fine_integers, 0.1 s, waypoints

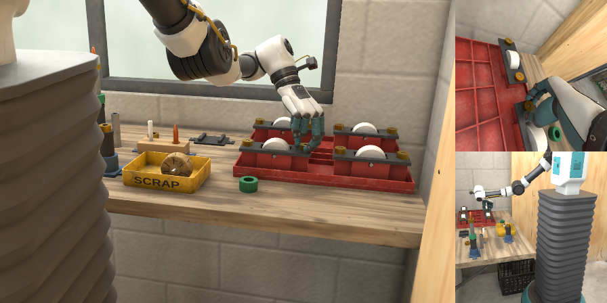R 443 -491 81, 0 0 -100, -75 -66 0, 19, tips 12 28 124, 24 63 126, 5 62 125, -10 43 56, -22 41 51. Base. Camera -547 -434 406, 93 12 -34, 13 -99 1
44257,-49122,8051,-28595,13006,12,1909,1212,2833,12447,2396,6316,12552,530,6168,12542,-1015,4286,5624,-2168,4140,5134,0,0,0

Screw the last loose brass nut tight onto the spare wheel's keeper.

44350,-49189,8126,-29918,9553,40,2511,1212,2433,12447,2396,6816,12552,530,6568,12542,-1049,4236,5560,-2096,4056,5223,-9,3,-2
